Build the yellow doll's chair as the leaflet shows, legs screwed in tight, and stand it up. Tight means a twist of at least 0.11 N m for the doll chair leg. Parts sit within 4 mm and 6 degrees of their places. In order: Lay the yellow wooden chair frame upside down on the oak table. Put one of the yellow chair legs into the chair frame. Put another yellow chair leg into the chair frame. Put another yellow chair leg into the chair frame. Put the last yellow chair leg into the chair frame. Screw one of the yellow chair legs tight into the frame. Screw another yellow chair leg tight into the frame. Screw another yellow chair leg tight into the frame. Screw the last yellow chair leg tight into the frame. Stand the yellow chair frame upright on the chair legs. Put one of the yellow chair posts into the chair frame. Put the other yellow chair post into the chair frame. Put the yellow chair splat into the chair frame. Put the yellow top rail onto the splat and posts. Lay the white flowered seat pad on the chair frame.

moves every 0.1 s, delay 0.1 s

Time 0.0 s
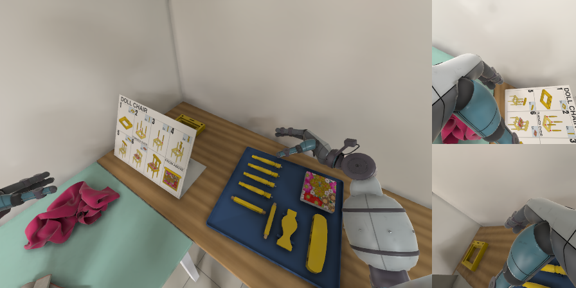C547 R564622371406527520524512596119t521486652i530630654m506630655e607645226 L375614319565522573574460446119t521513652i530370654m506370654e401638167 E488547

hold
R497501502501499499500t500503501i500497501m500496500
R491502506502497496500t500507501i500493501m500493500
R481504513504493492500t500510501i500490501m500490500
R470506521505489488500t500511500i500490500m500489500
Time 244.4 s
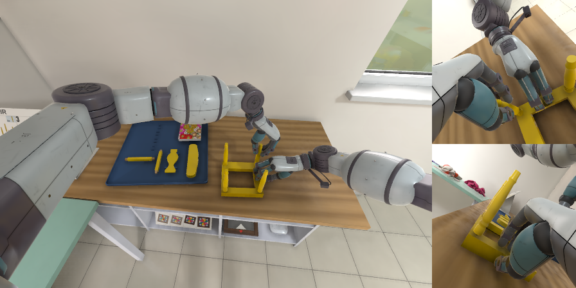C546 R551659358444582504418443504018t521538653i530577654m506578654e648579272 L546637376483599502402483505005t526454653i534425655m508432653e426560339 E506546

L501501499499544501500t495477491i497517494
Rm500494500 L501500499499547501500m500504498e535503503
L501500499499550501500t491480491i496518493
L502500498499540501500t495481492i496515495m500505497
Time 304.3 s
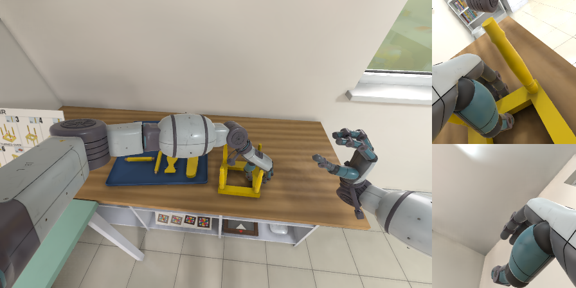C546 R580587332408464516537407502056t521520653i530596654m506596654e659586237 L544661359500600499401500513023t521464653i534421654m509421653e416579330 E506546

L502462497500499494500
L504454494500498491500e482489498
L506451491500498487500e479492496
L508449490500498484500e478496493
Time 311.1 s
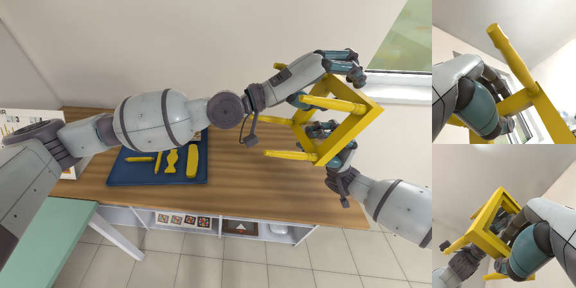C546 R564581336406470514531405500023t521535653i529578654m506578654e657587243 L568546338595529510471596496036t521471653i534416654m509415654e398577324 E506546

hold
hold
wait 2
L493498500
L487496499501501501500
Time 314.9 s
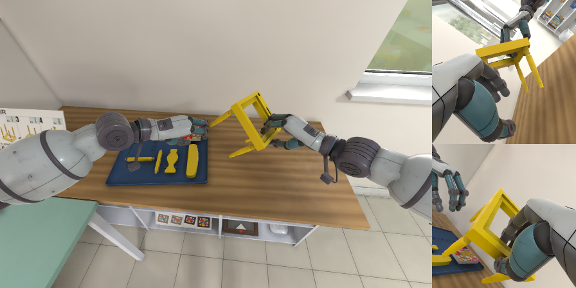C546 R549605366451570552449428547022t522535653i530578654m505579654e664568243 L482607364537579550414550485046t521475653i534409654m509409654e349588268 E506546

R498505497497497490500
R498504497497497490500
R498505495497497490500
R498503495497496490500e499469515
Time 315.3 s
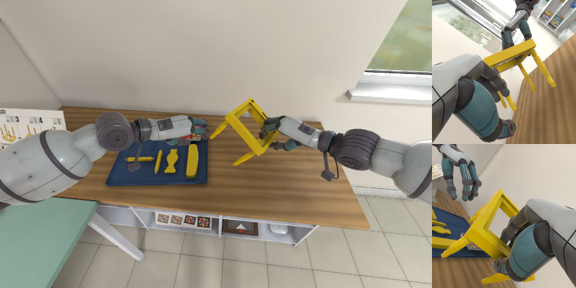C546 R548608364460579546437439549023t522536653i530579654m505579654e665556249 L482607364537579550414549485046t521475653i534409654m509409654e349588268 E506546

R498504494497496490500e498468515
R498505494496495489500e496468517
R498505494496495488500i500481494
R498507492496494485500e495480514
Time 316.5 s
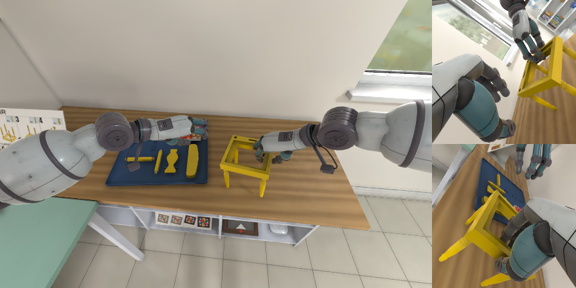C546 R549622354502596527406492533023t521537652i530579655m506580655e658533269 L482607364537579550414549485046t521475653i534409654m509409654e349588268 E506546

hold
R499499499
R499499499
hold
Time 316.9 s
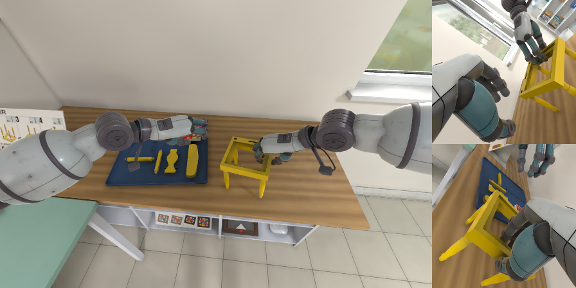C546 R549623354502596527406492533023t521537652i530579655m506580655e658534269 L482607364537579550414549485046t521475653i534409654m509409654e349588269 E506546

hold
hold
R499498500
R499497500
hold
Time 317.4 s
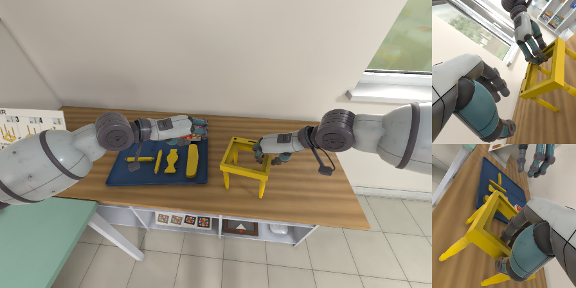C546 R548623354502596527406492534023t521537652i530579655m506580655e658534269 L482607364537579550414549485046t521475653i534409654m509409654e349588268 E506546

Rt504530489m500484492
hold
hold
R500501499501500502500
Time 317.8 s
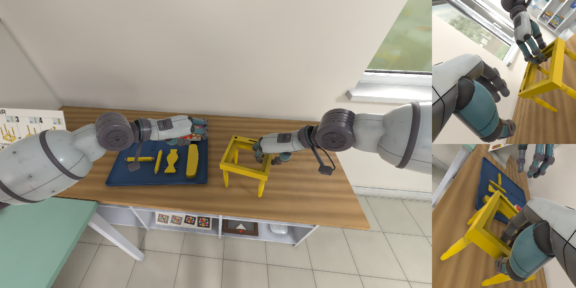C546 R548623354502596527406492534023t521536652i530580655m505580655e658534270 L482607364537579550414549485046t521475653i534409654m509409654e349588268 E506546

R501503499501500503500
R501505499502500504500e503502495
R501507500502500505500
R501508500502500506500
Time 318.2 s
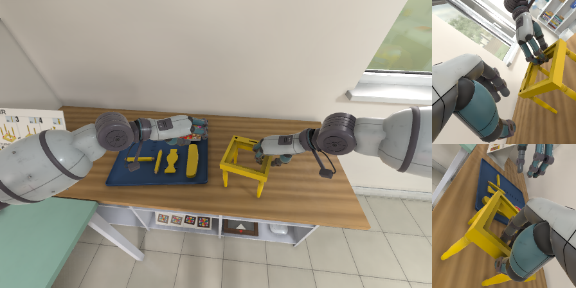C546 R548625354498596528406488533023t521536652i530580655m505580655e658534268 L482607364537579550414549485046t521475653i534409654m509409654e349588268 E506546

R501508499502500506500
R501506499
R500505499501500502500
R499503500
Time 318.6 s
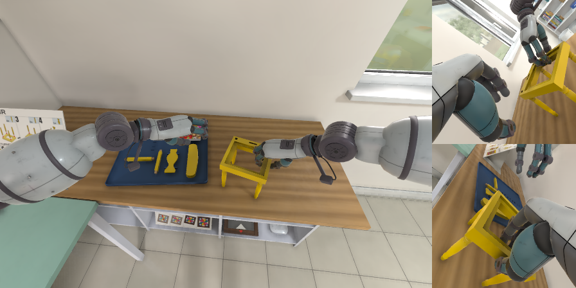C546 R549628354493595530407483533023t521536652i530580655m505580655e659537267 L481606364537579550414549485046t521475653i534409654m509409654e349588268 E506546

Rt502522493i500486495m501489495
R500500500t501506499i500496499m500497499
Rt500499500i500501500m500501500
hold
Rt500499500
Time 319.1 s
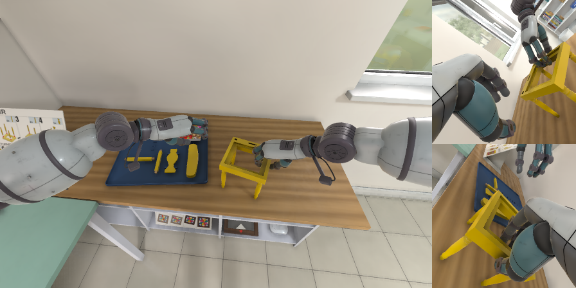C546 R549629354492595530407482533025t521535653i530581655m505581655e659537267 L482606364537579550414550485046t521475653i534409654m509409654e349588268 E506546

Rt500499500i500500499m500500499
Rt500497500i500503500m500502500
Rt500493500i500507500m500507499
Rt500490500i500510500m501511499
Rt500491501i500509500
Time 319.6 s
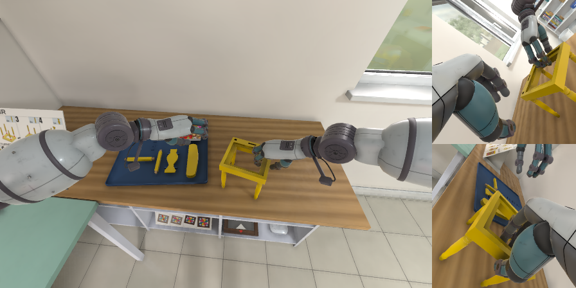C546 R549629354492595530407482533033t521531653i530585655m505585655e659537267 L482606364537579550414550485046t521475653i534409654m509409654e349588268 E506546

Rm501505500
Ri500501500
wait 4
R500501500
hold
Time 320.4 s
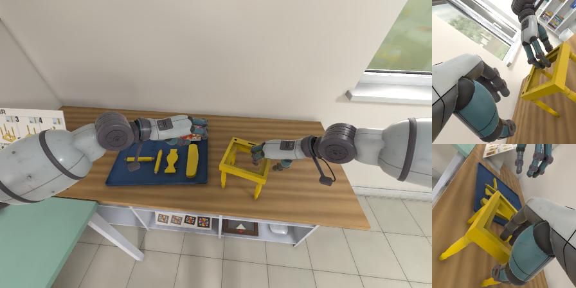C546 R549629354492595530407482533050t521522654i530593655m506594654e659538267 L482606364537579550414550485046t521475653i534409654m509409654e349588269 E506546

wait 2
Lm500499501
Lt501505501i499493502m499506497
Lt500517502i495480503m498524482
Lt500529501i493473501m498532462
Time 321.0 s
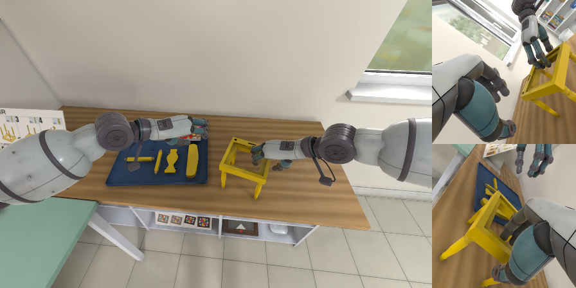C546 R549629354492595530407482533050t521522654i530593655m506594654e659538267 L482606364537579550414550485049t521478654i533405656m508413652e349588269 E506546

Lt500531498i491474498m500528448
Lt501522497i493481496m501514463
Li495489497m501503479
Lt500504499m501500492
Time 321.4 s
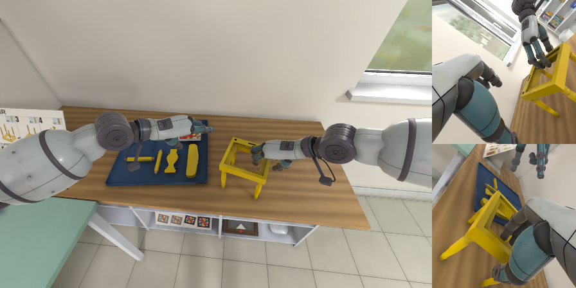C546 R549629354492595530407482533050t521522654i530593655m506594654e659538267 L482606364537579550414550485082t522512652i523373654m508446599e349588268 E506546

hold
L499500500t500499501i500502501
R500496499 L497502501499499500500t500495501i500505501
R500489498499499500500 L493505503497497499500t500492501i500508501
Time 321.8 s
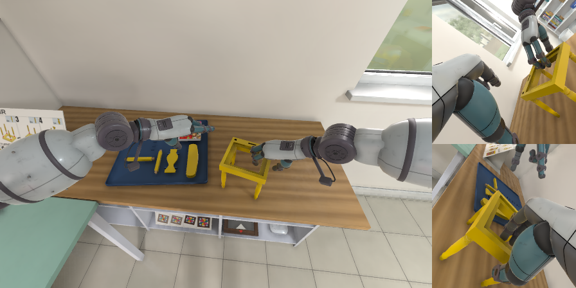C546 R549629354492595530407482533050t521522654i530593655m506594654e659538267 L481606364537579550414549485083t522512652i522373654m508446593e349588268 E506546

R502480496 L486508505494495497500t500490501i500510501
R504474496500500500500 L479511507492492496500t500490500i500510500
R507475502501502501500 L473514509490490495500t499490500i499510500
R511478512502504502500e504492491 L470516510488488494500t499489500i499510500
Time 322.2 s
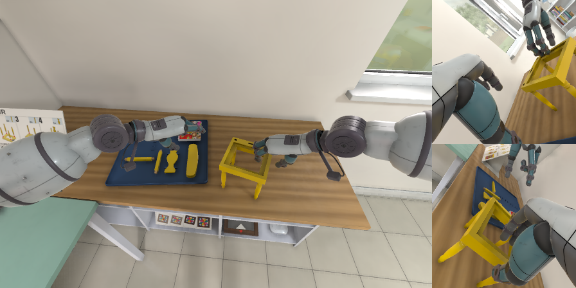C546 R550620353492595530407482533050t521522654i530593655m506594654e661535263 L475610366536581545418551473064t522500653i522386655m508446593e347586265 E506546

R516484523503506503500e502496494 L468517511486487494500t500489500i500510500
R519488532503507504500e501499497 L468518511486487494500t500489500i500511500
R520491535504507505500e500500500 L467518512487487494500t500489500i500511500
R520492535504507505500 L467518511487487494500t500490500i500511500
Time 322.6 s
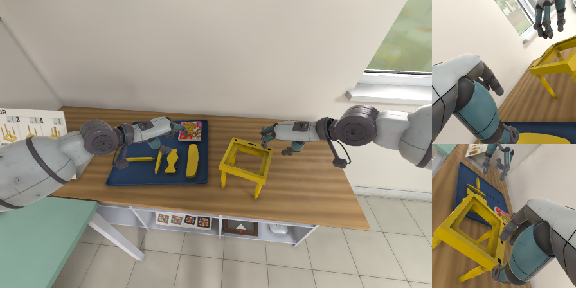C546 R557614363490593534412476540050t521522654i530593655m506594654e662534261 L461618371537586535430551449044t521487653i521399655m508446593e343584260 E506546

R521491535505507505500 L467517511487487493500t500491500i501510500
R521489535505508504500 L467516512487487494500t500491500i501511500
R520492533504508504500 L467519511487487494500t500491500i501511500
R517492530504506504500e498501504 L467518511487487494500t500490500i500506500
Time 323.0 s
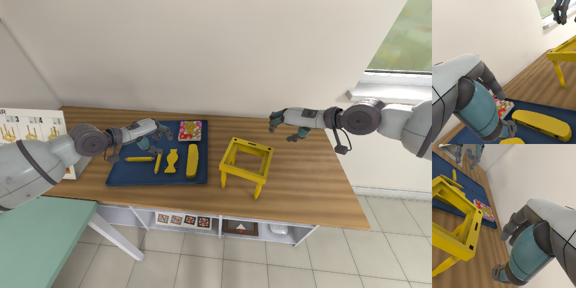C546 R565609378488590541418467547050t521522654i530593655m506594654e662535261 L447625375540588525447545428026t521476653i522413655m509446593e341581255 E506546

R512495522503504503500e498500504 L467518511487487494500t501490500i501506500
R508497513503503501500e499499502 L467517511487487494500t501497499i501506499m500500499
R504500505 L467519510487488494500t501488497i503518496m500500497
R501499502501501500500 L466517511487488494500t500499500i500501500m500499500
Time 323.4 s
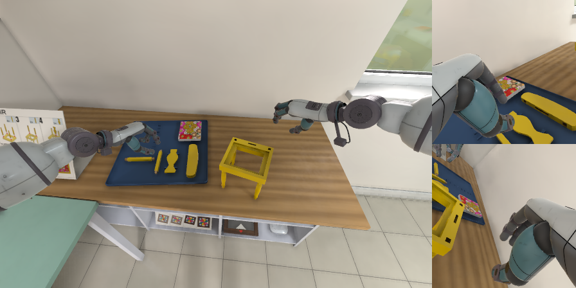C546 R570608386487588545422462550050t521522654i530593655m506594654e661535263 L434633379545588516466533412012t522466653i524421654m509446593e340580253 E506546

L466518511487487494500t500499500i499500500m500500501
L466519511487487495500t501490498i501506498m500500498
L467519511487487495500t499501501i499495501m500500501e500498502
L467518511487487494500t499502501m500500501
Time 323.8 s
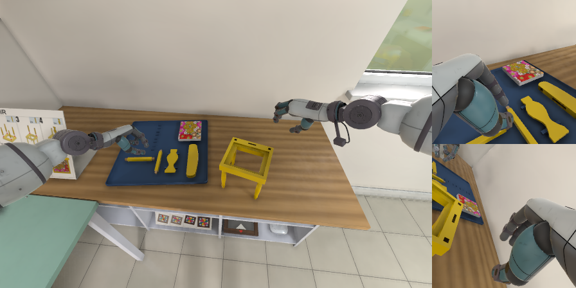C546 R570608387487588546422462551050t521522654i530593655m506594654e661535263 L420641383551586507485517403000t522458651i525430653m509446591e339580252 E506546

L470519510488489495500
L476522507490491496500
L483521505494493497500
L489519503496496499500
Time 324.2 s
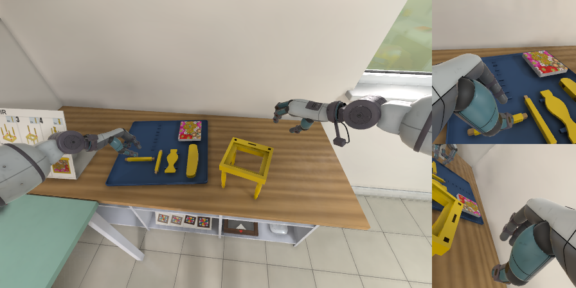C546 R570608387487588546422462551050t521522654i530593655m506594654e661535263 L408649387557582502501502400010t521463653i523420655m509445593e341582254 E506546

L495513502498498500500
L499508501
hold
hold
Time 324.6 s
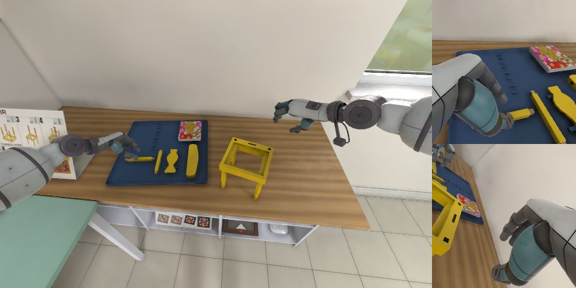C546 R570608387487588546422462551050t521522654i530593655m506594654e661535263 L406654387558582501503499400010t521463653i523420655m509445593e342585254 E506546

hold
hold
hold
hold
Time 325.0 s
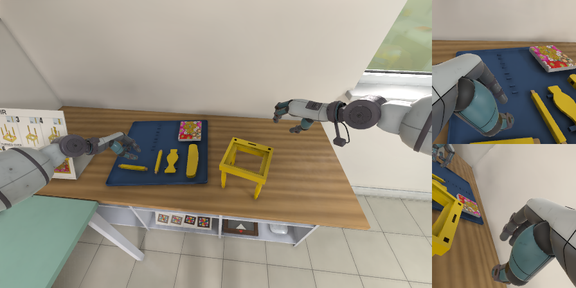C546 R570608387487588546422462551050t521522654i530593655m506594654e661535263 L406654387558582501503499400010t521463653i523420655m509445593e342585254 E506546

L500502498
L499505495500501500500
L498510493501502500500
L498513492501503500500
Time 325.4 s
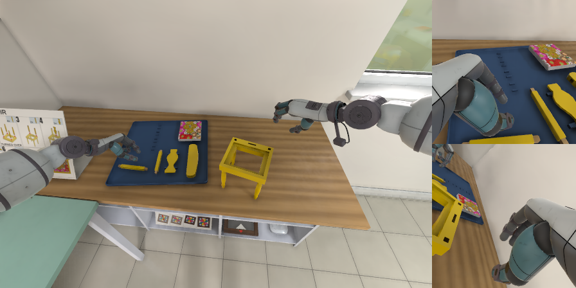C546 R570608387487588546422462551050t521522654i530593655m506594654e661535263 L406655386557582501502500400010t521463653i523420655m509445593e342585254 E506546

L499516493
L500515497500501500500
L500511499
L500507500
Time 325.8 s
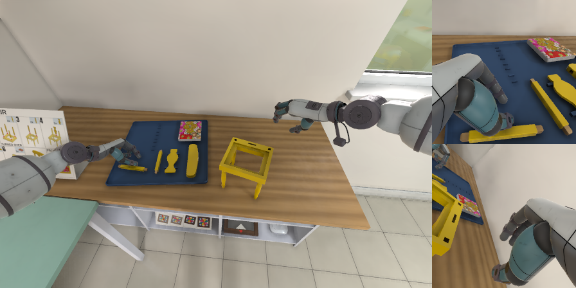C546 R570608387487588546422462551050t521522654i530593655m506594654e661535263 L406662384557582500500500400010t521463653i523420655m509445593e343587252 E506546

L500504500
R500500500 Lt499501500
hold
Lt499497500i501504500
Lt499496500i501505500
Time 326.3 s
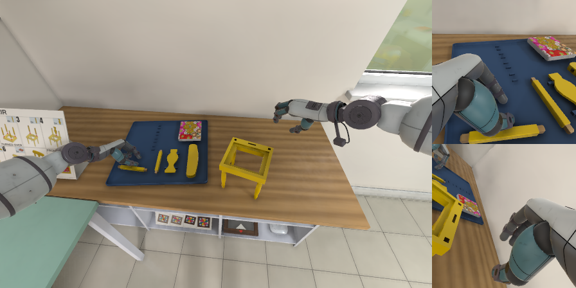C546 R570608387487588546422462551050t521522654i530593655m506594654e661535263 L405662384557582500500500400010t523463653i523420655m509445593e343588253 E506546

Li501506500
Lt498495500i500506500
Lt498495500i500505500
Lt498494500i500506500
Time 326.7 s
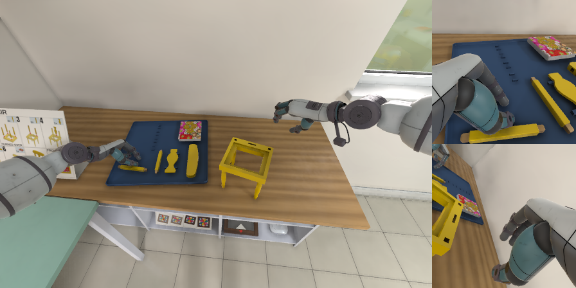C546 R570608387487588546422462551050t521522654i530593655m506594654e661535263 L405662384557582500500500400005t523462654i524427655m509445593e343588253 E506546

L501504500t499493499i501506500
Lt499491499i501506500
Lt498491499
Lt498491499
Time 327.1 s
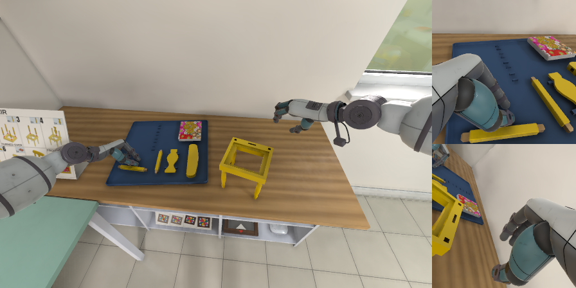C546 R570607387487588546422462550050t521522654i530593655m506594654e661535263 L405662384557582500500500400000t523460655i525434656m509445593e343588253 E506546

Lt498490499
Lt498492497i500503499
Lt499487496i501507498m500500498
Lt499483494i502510496m500501496
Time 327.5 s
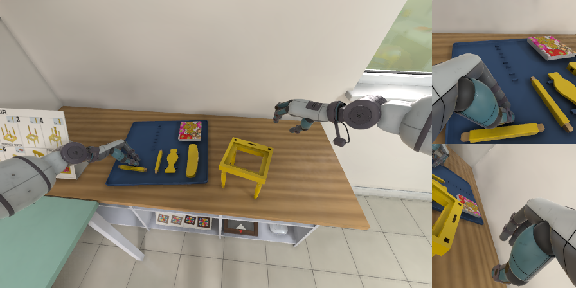C546 R570608387487588546422462551050t521522654i530593655m506594654e661535263 L405662384557582500500500400000t524456654i525437655m509445593e343588253 E506546

Lt499484495i502510496
Lt498487496i501507497
Lt498497498i499496500m500500501
Lt497507499i497483502m500499503
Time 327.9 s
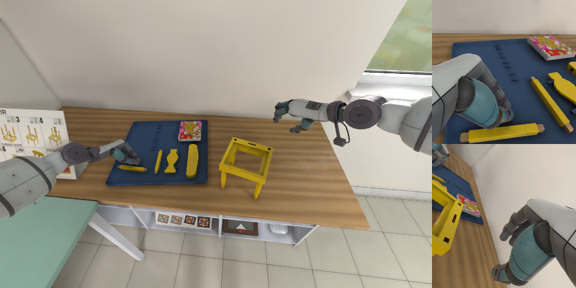C546 R570607387487588546422462551050t521522654i530593655m506594654e661535263 L405662384557582500500500400000t524454654i526438654m509446589e343588253 E506546

Lt497511500i497479502m500499504
Lt497512500i499486500
Lt497511501i499490500m500500501
Lt497509501i499494500
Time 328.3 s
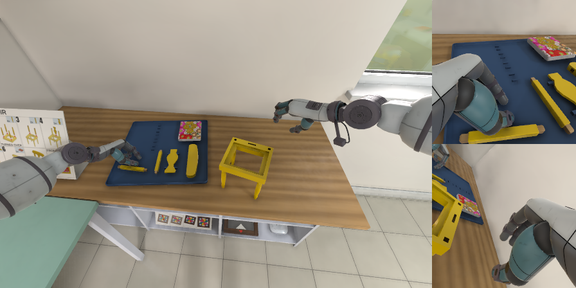C546 R570608387487588546422462551050t521522654i530593655m506594654e661535263 L405662384557582500500500400007t523461652i524422655m509445593e343588253 E506546

Lt496508501i499496500
hold
Lt498500500i500501500m500500499
Lt499494499i501507499m500500496
Lt499489498i501512498
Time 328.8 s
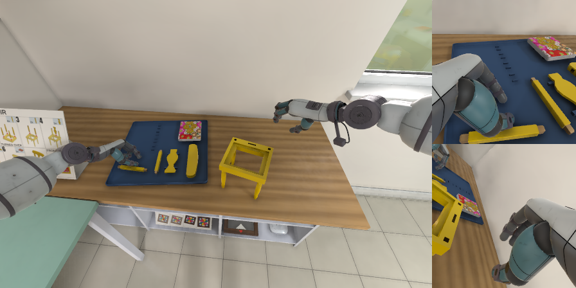C546 R570608387487588546422462551050t521522654i530593655m506594654e661535263 L405662384557582500500500400010t523463652i523418655m509445593e343588253 E506546

Lm500500496
L500501501t499491498i501506498m500500496
L500497501t498508502i499492502m500500503
L500490501t497513503m500501504
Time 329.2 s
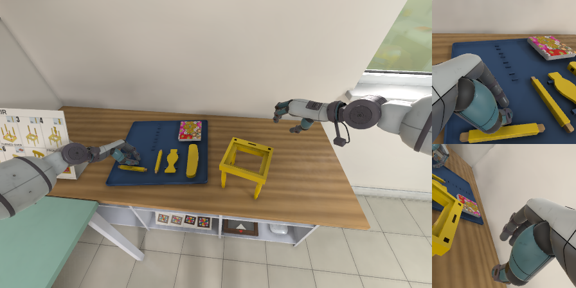C546 R570607387487588546422462551050t521522654i530593655m506594654e661535263 L406662384557582500500500400000t523453651i525430652m509445587e343588252 E506546

L500489500t499510502
Lm500500502
Lt500499500
Lt500499500
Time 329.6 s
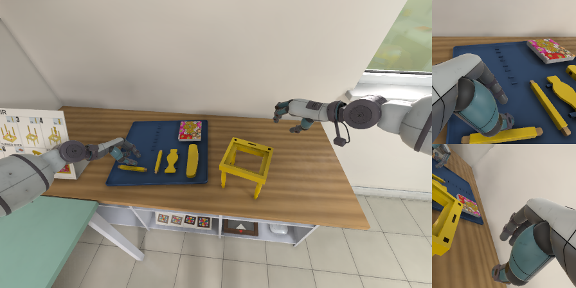C546 R570607387487588546422462551050t521522654i530593655m506594654e661535263 L406659384557582500500500400011t521465653i524421655m509446592e342586252 E506546

L500499500
L500493500
L499486500
L500480500
